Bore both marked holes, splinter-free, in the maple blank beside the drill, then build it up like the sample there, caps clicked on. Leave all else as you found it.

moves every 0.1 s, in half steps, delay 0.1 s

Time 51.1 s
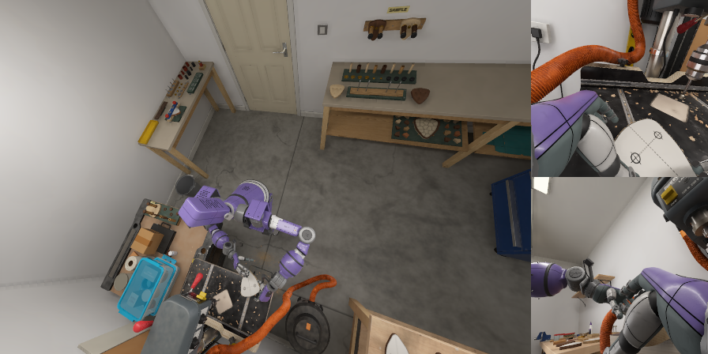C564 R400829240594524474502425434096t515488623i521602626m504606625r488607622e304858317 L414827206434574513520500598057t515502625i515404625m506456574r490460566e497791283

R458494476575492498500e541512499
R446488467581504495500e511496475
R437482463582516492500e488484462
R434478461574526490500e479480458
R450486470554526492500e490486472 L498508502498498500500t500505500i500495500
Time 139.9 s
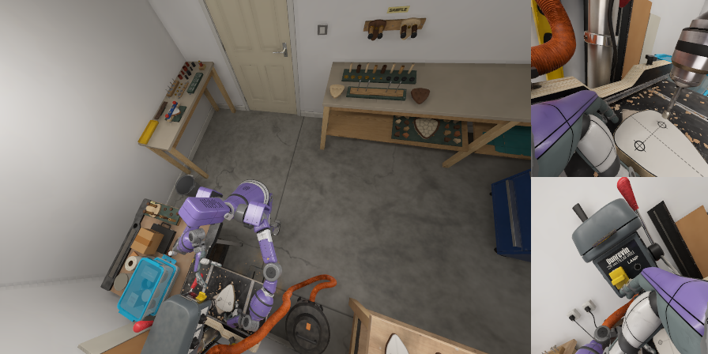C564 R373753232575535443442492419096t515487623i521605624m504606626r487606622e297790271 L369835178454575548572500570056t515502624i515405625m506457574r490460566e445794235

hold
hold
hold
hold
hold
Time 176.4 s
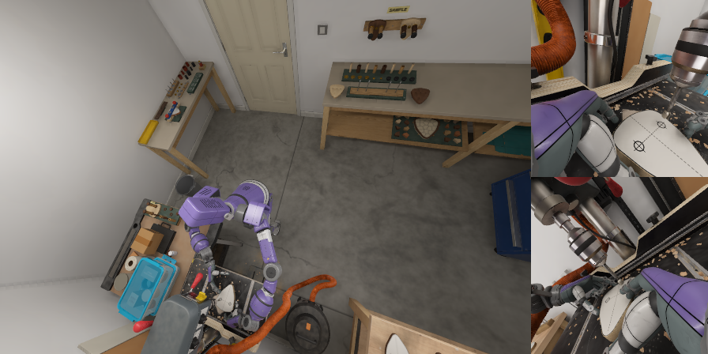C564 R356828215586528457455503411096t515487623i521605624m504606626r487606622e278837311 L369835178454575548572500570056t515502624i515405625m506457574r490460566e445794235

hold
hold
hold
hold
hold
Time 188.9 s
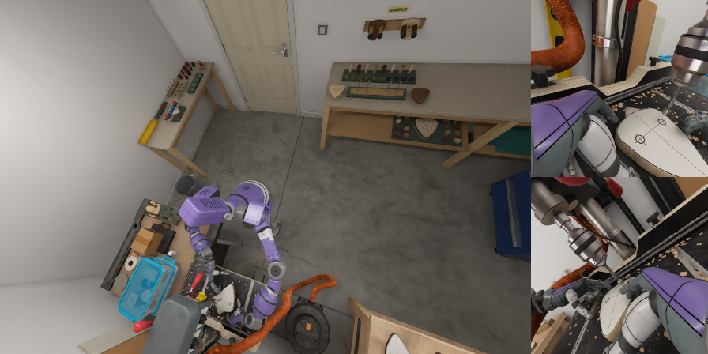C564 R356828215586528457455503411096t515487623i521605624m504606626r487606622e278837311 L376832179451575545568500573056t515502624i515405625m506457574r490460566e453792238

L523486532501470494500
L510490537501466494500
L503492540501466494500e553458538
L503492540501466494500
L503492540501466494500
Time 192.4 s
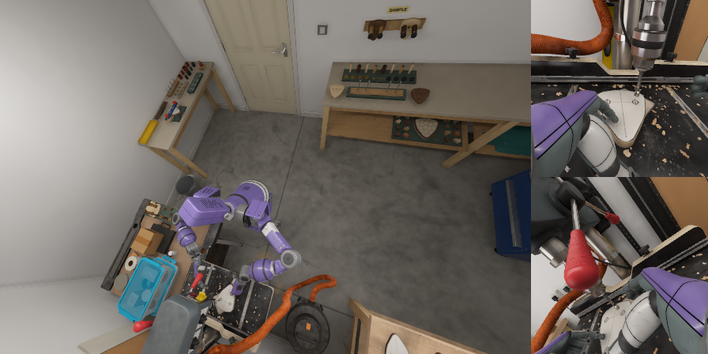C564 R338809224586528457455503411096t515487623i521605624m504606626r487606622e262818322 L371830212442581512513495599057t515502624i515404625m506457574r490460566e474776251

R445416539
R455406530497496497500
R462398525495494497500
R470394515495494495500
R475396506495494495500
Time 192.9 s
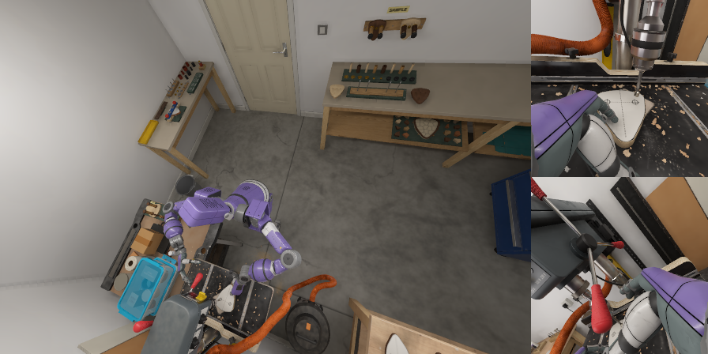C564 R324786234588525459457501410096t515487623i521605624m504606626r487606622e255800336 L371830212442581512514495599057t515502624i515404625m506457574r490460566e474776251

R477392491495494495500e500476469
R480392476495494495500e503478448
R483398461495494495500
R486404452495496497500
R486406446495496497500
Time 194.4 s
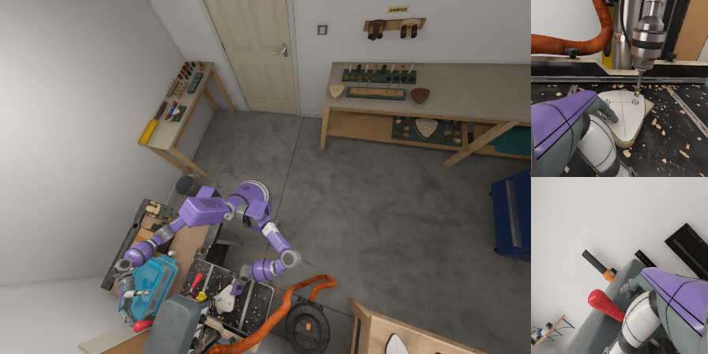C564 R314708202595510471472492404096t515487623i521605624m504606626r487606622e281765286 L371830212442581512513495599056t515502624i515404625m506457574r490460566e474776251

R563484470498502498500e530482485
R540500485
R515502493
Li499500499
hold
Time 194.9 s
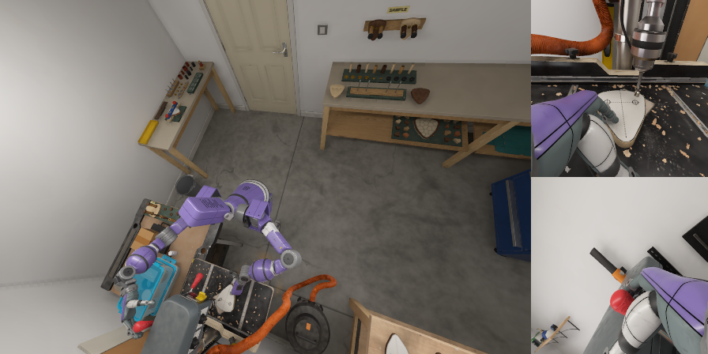C564 R326703195595509471471491405096t515487623i521605624m504606626r487606622e289759282 L371830212442581512513495599056t515502624i515405626m506457574r490460566e474776251

hold
hold
hold
R498502498
hold
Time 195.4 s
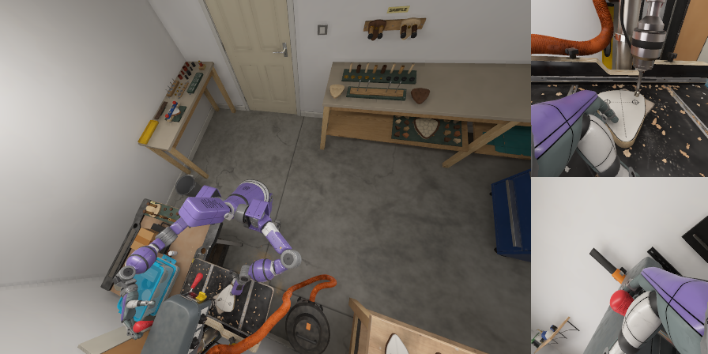C564 R326703195595509470471491405096t515487623i521605624m504606626r487606622e289759282 L371830212442581512513495599056t515502624i515404625m506457574r490460566e474776251

hold
Li498500500
hold
hold
hold
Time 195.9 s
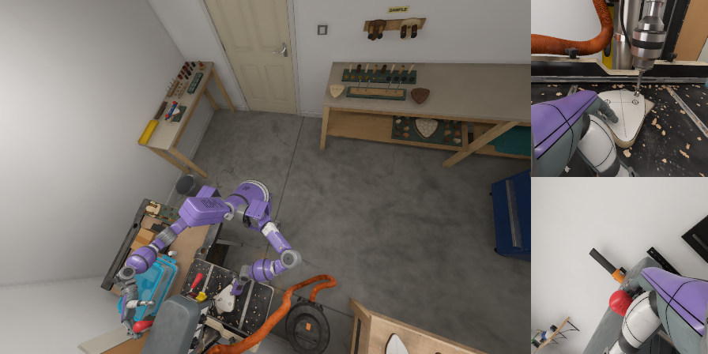C564 R326704195595509470471491405096t515487623i521605624m504606626r487606622e289759282 L371830212442581512513495599056t515502624i515404625m506457574r490460566e474776251

hold
hold
hold
Li499500499
hold
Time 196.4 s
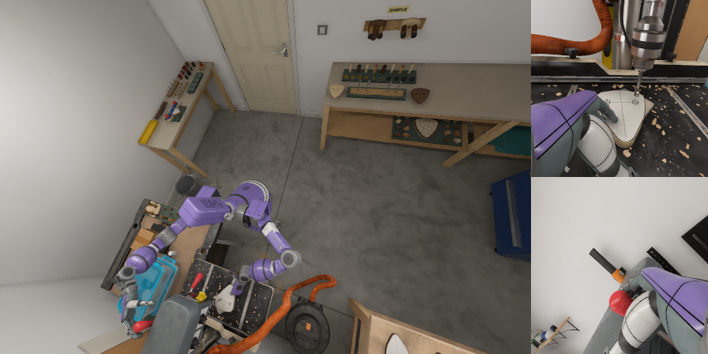C564 R326704195595509470471491405096t515487623i521605624m504606626r487606622e289759282 L371830212442581512514495599057t515502624i515404626m506457574r490460566e474776251

hold
hold
hold
Li499501501
hold
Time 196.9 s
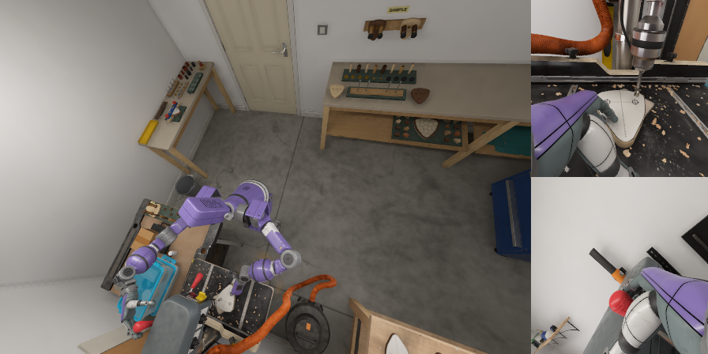C564 R326704195595509470471491405096t515487623i521605624m504606626r487606622e289759282 L371830212442581512514495599057t515502624i515404625m506457574r490460566e474776251

hold
hold
hold
hold
hold
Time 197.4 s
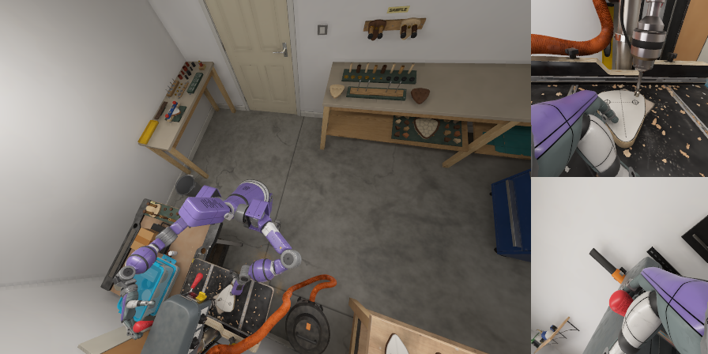C564 R326704195595509470471491405096t515487623i521605624m504606626r487606622e289759282 L371830212442581512513495599056t515502624i515404626m506457574r490460566e474776251

hold
hold
hold
hold
hold
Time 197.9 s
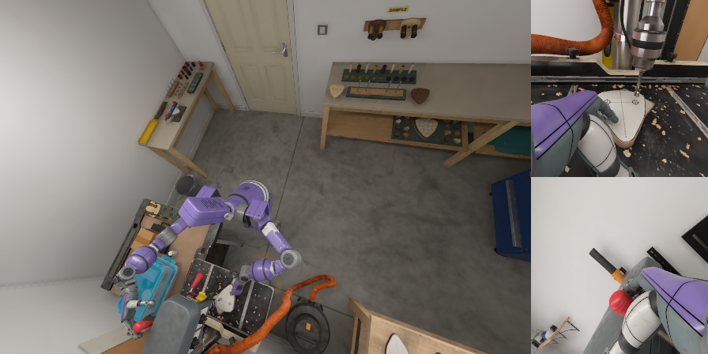C564 R326704195595509470471491405096t515487623i521605624m504606626r487606622e289759282 L371830212442581512513495599056t515502624i515404626m506457574r490460566e474776251

hold
hold
Li498500499
hold
hold
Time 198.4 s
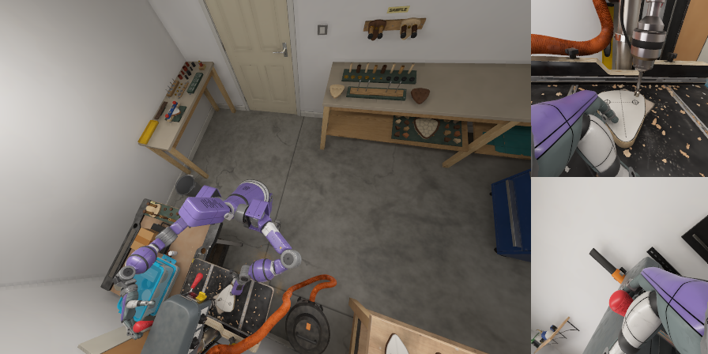C564 R326704195595509470471491405096t515487623i521605624m504606626r487606622e289759282 L371830212442581512513495599056t515502624i515404625m506457574r490460566e474776251

hold
hold
hold
hold
Li499501501
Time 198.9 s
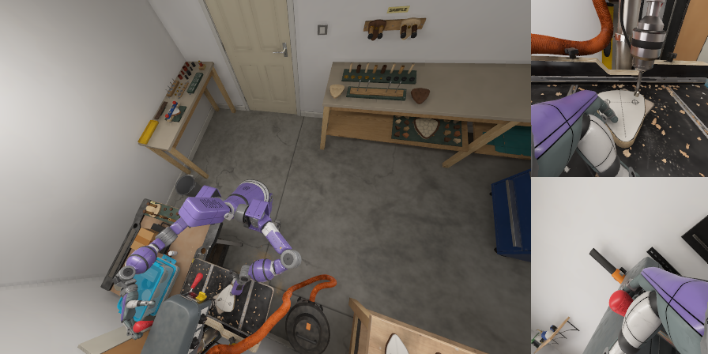C564 R326704195595509470471491405096t515487623i521605624m504606626r487606622e289759282 L371830212442581512514495599057t515502624i515404625m506457574r490460566e474776251

hold
hold
hold
hold
hold
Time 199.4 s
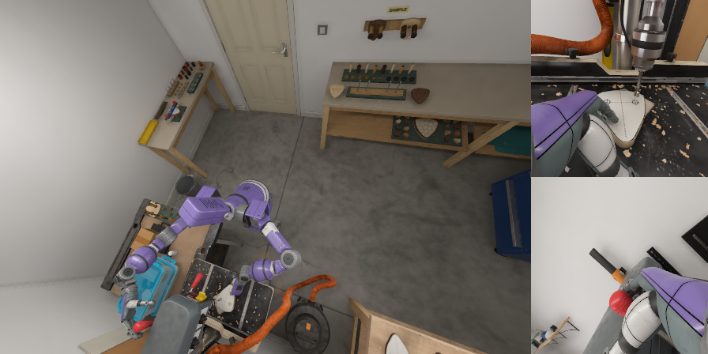C564 R326704195595509470471491405096t515487623i521605624m504606626r487606622e289759282 L371830212442581512513495599056t515502624i515405626m506457574r490460566e474776251

hold
hold
Li499501499
hold
hold
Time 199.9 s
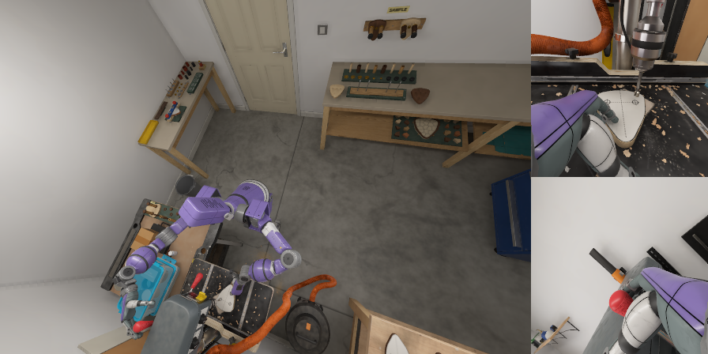C564 R326704195595509470471491405096t515487623i521605624m504606626r487606622e289759282 L371830212442581512513495599056t515502624i515405626m506457574r490460566e474776251

hold
hold
hold
hold
hold
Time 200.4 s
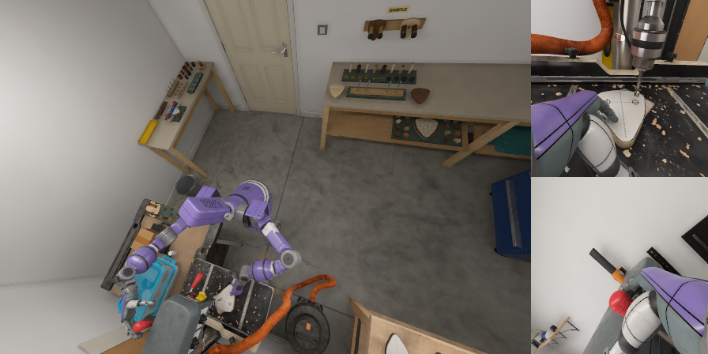C564 R326704195595509470471491405096t515487623i521605624m504606626r487606622e289759282 L371830212442581512513495599057t515502624i515404625m506457574r490460566e474776251

Li499501501
hold
hold
hold
hold
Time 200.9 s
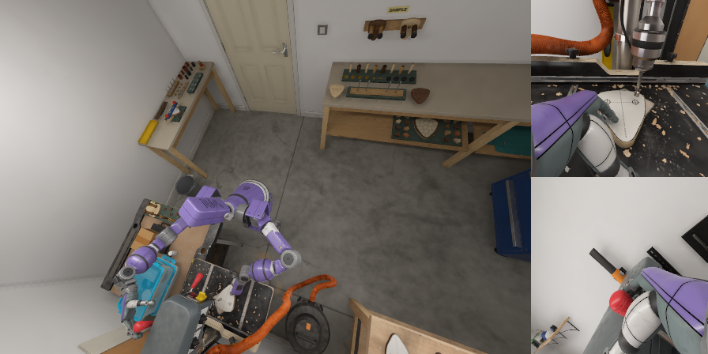C564 R326704195595509470471491405096t515487623i521605624m504606626r487606622e289759282 L371830212442581512513495599056t515502624i515404626m506457574r490460566e474776251

Li498501500
hold
hold
hold
hold
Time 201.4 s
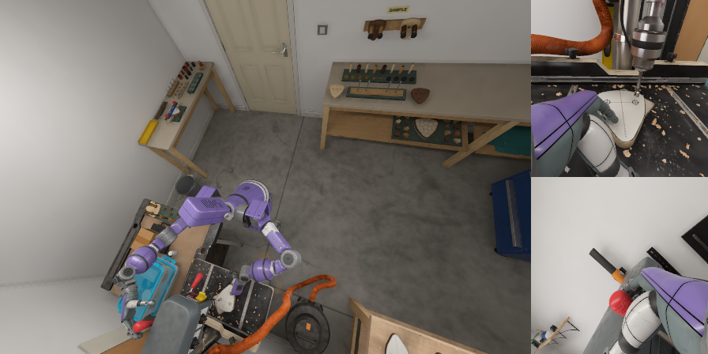C564 R326704195595509470471491405096t515487623i521605624m504606626r487606622e289759282 L371830212442581512513495599056t515502624i515405626m506457574r490460566e474776251

Li499500500
hold
hold
Li499500499
hold
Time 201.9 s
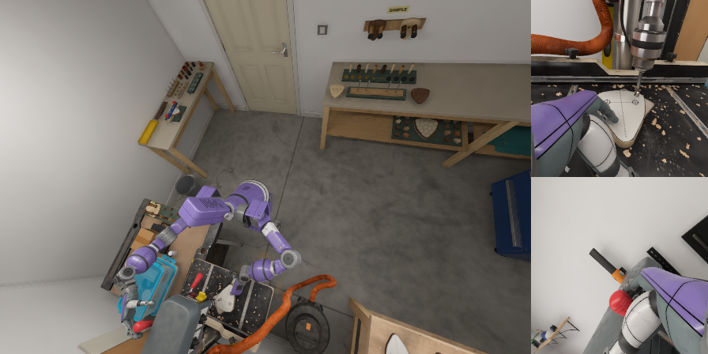C564 R326704195595509470471491405096t515487623i521605624m504606626r487606622e289759282 L371830212442581512513495599056t515502624i515404626m506457574r490460566e474776251

hold
hold
hold
hold
hold
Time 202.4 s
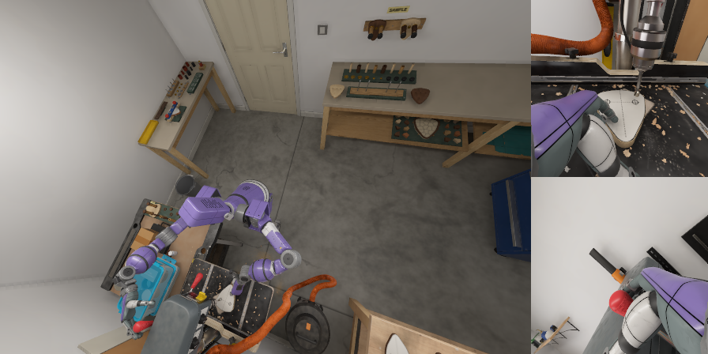C564 R326704195595509470471491405096t515487623i521605624m504606626r487606622e289759282 L371830212442581512514495599057t515502624i515404625m506457574r490460566e474776251

Li499501501
hold
hold
hold
hold
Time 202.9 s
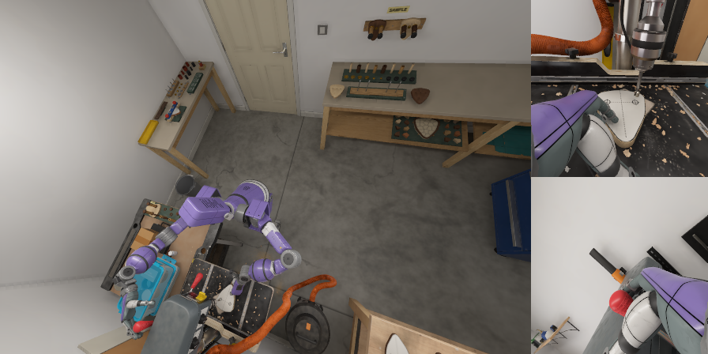C564 R326704195595509470471491405096t515487623i521605624m504606626r487606622e289759282 L371830212442581512513495599056t515502624i515404626m506457574r490460566e474776251

hold
hold
Li499500499
hold
hold
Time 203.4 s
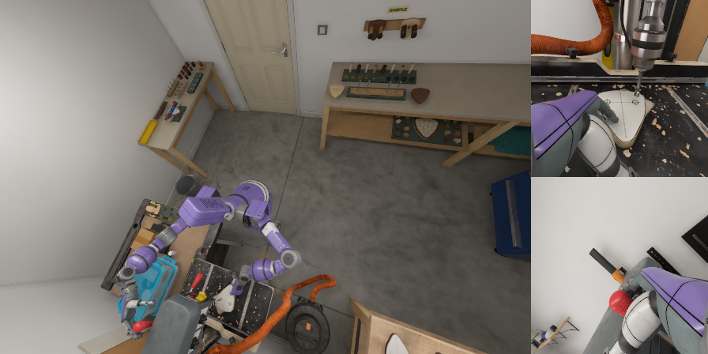C564 R326704195595509470471491405096t515487623i521605624m504606626r487606622e289759282 L371830212442581512513495599056t515502624i515405626m506457574r490460566e474776251

hold
Li498501500
hold
hold
hold
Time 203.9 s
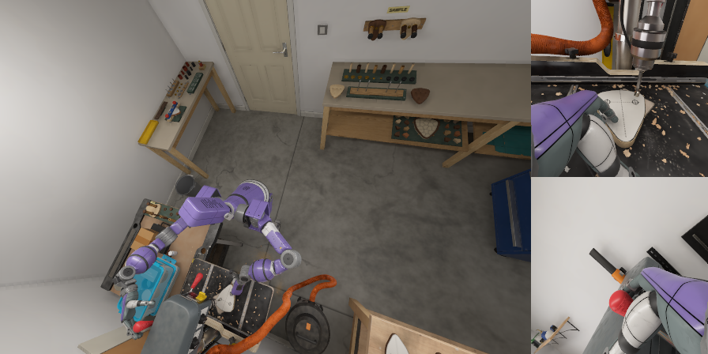C564 R326704195595509470471491405096t515487623i521605624m504606626r487606622e289759282 L371830212442581512513495599057t515502624i515404625m506457574r490460566e474776251

hold
hold
Li499501501
hold
hold
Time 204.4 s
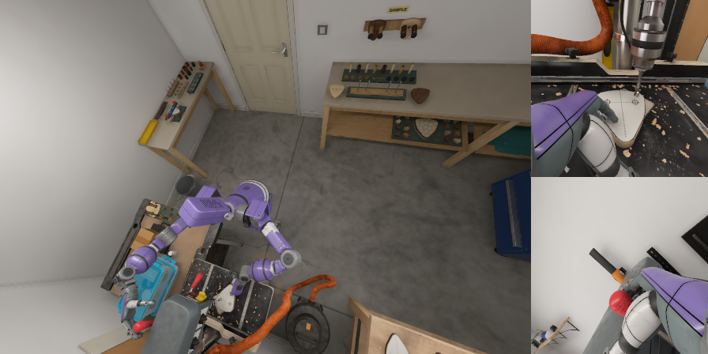C564 R326704195595509470471491405096t515487623i521605624m504606626r487606622e289759282 L371830212442581512514495599057t515502624i515404625m506457574r490460566e474776251

hold
hold
hold
hold
Li499500499
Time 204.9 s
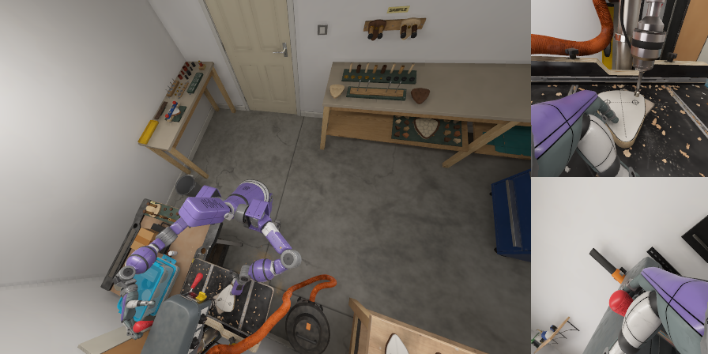C564 R326704195595509470471491405096t515487623i521605624m504606626r487606622e289759282 L371830212442581512513495599056t515502624i515405626m506457574r490460566e474776251

hold
hold
hold
hold
hold
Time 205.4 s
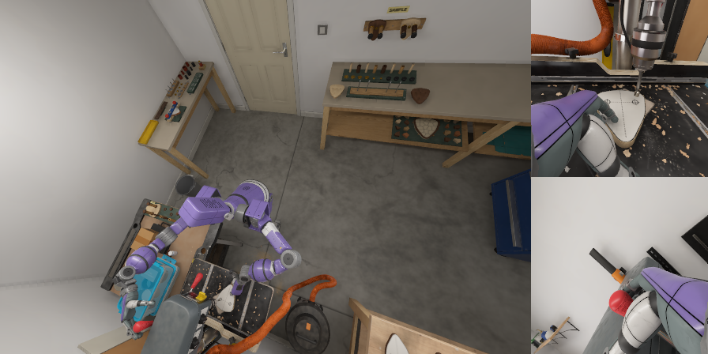C564 R326704195595509470471491405096t515487623i521605624m504606626r487606622e289759282 L371830212442581512513495599057t515502624i515404625m506457574r490460566e474776251

hold
hold
hold
hold
hold
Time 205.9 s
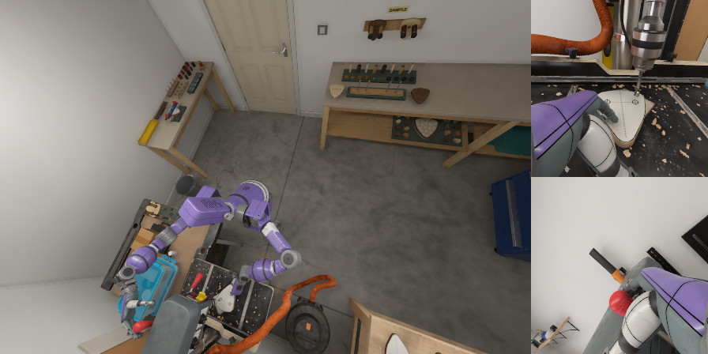C564 R326704195595509470471491405096t515487623i521605624m504606626r487606622e289759282 L371830212442581512513495599057t515502624i515404625m506457574r490460566e474776251

hold
hold
Li499501501
hold
hold
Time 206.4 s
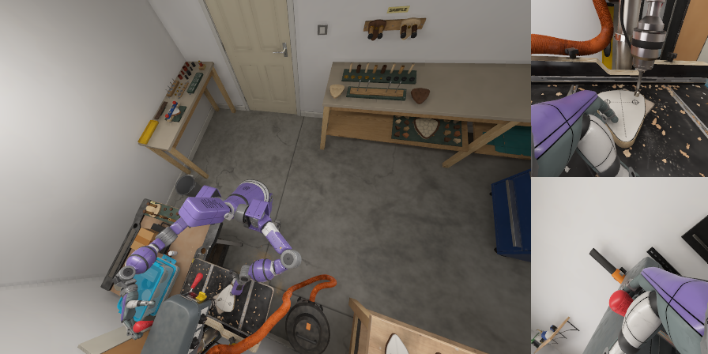C564 R326704195595509470471491405096t515487623i521605624m504606626r487606622e289759282 L371830212442581512513495599057t515502624i515404625m506457574r490460566e474776251

Li498501500
hold
hold
hold
Li499501499
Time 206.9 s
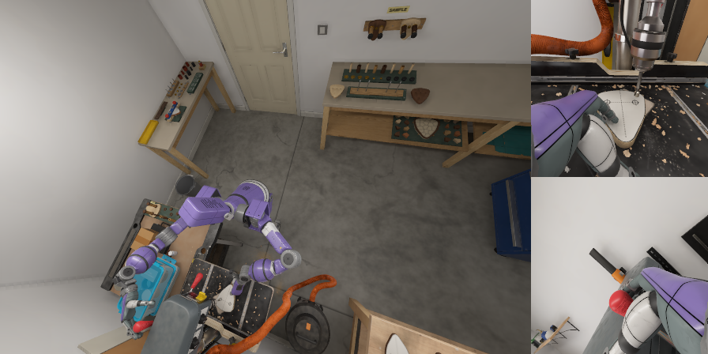C564 R326704195595509470471491405096t515487623i521605624m504606626r487606622e289759282 L371830212442581512513495599056t515502624i515405626m506457574r490460566e474776251

hold
hold
Li499501500
hold
hold
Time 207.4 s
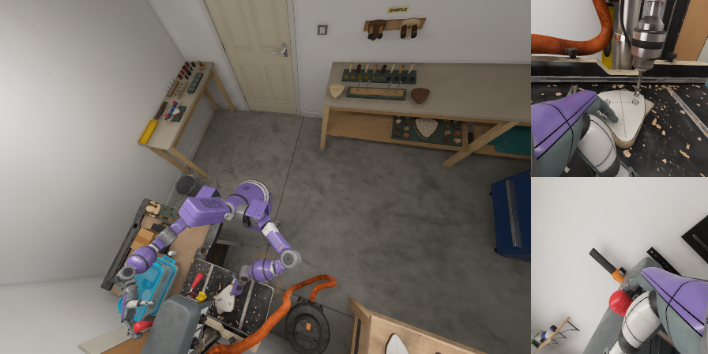C564 R326704195595509470471491405096t515487623i521605624m504606626r487606622e289759282 L371830212442581512514495599056t515502624i515404625m506457574r490460566e474776251

hold
hold
hold
hold
hold
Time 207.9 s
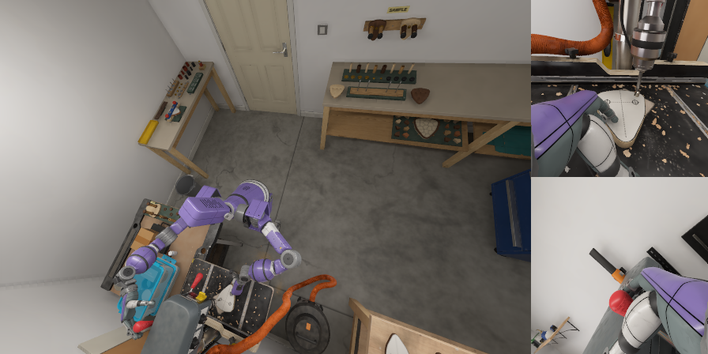C564 R326704195595509470471491405096t515487623i521605624m504606626r487606622e289759282 L371830212442581512513495599057t515502624i515404625m506457574r490460566e474776251

hold
hold
Li499501501
hold
hold
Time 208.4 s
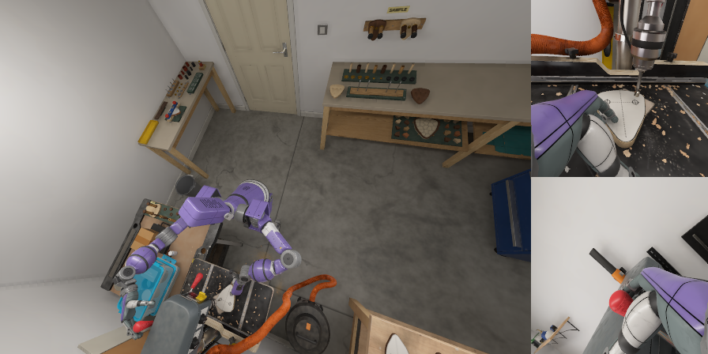C564 R326704195595509470471491405096t515487623i521605624m504606626r487606622e289759282 L371830212442581512513495599056t515502624i515404625m506457574r490460566e474776251

hold
hold
hold
hold
hold
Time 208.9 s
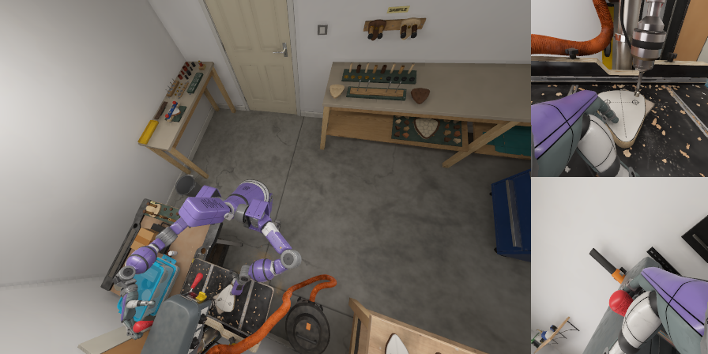C564 R326704195595509470471491405096t515487623i521605624m504606626r487606622e289759282 L371830212442581512513495599056t515502624i515405626m506457574r490460566e474776251

hold
Li499500499
hold
Li498500499
hold
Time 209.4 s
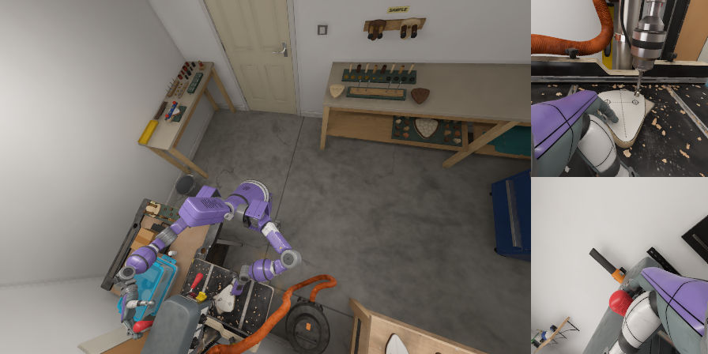C564 R326704195595509470471491405096t515487623i521605624m504606626r487606622e289759282 L371830212442581512513495599056t515502624i515404625m506457574r490460566e474776251

hold
hold
hold
hold
Li499501500
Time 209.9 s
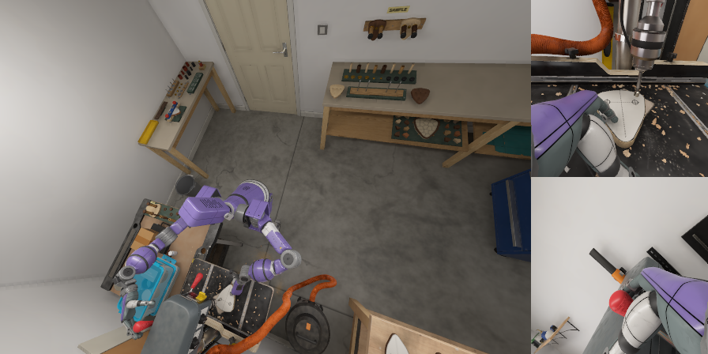C564 R326704195595509470471491405096t515487623i521605624m504606626r487606622e289759282 L371830212442581512514495599057t515502624i515404625m506457574r490460566e474776251

hold
hold
hold
Li499501501
hold
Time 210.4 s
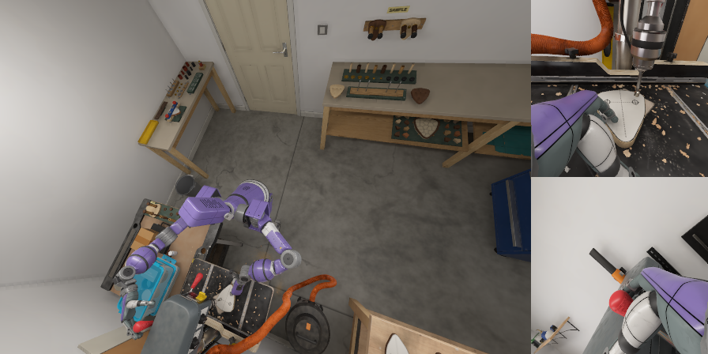C564 R326704195595509470471491405096t515487623i521605624m504606626r487606622e289759282 L371830212442581512514495599057t515502624i515404625m506457574r490460566e474776251

hold
hold
hold
hold
Li499501499
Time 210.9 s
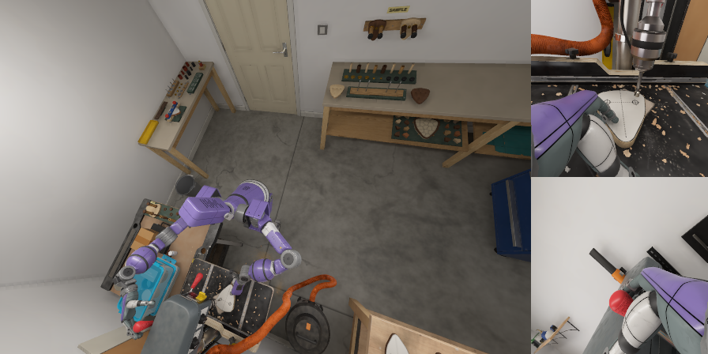C564 R326704195595509470471491405096t515487623i521605624m504606626r487606622e289759282 L371830212442581512513495599056t515502624i515405626m506457574r490460566e474776251

hold
hold
hold
hold
hold
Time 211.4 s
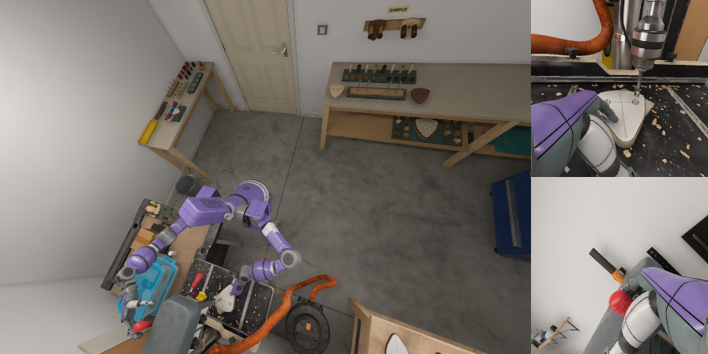C564 R326704195595509470471491405096t515487623i521605624m504606626r487606622e289759282 L371830212442581512513495599056t515502624i515404625m506457574r490460566e474776251

hold
Li498501501
hold
hold
hold
